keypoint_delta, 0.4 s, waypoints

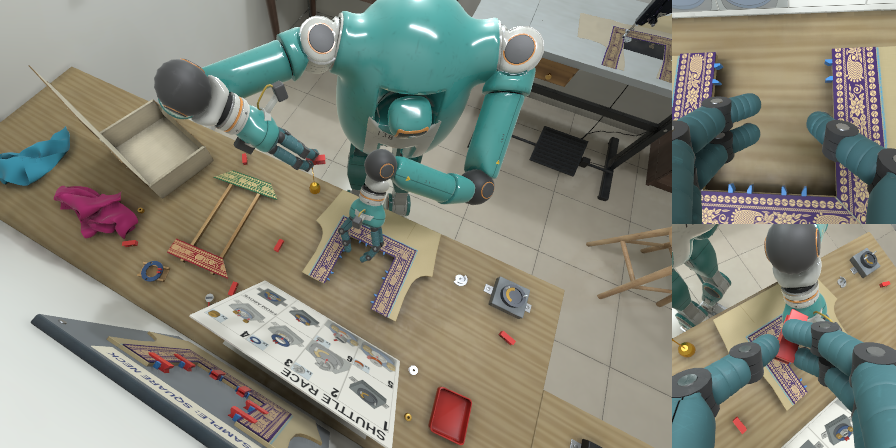R -55 482 365, 67 74 8, 44 -31 -84, 5, tips 0 -12 146, 12 7 146, -12 13 147. L 55 749 262, -19 79 -59, -86 15 48, 31, tips 0 24 145, 12 -24 147, -12 -24 146. Base. Camera 858, 0 91 41, 100 0 0

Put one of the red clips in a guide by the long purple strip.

R500500500502498496498501504t500503499i500500500m500495498 L582492449551499475550496505t500498500i500503499m500501500 B500500500
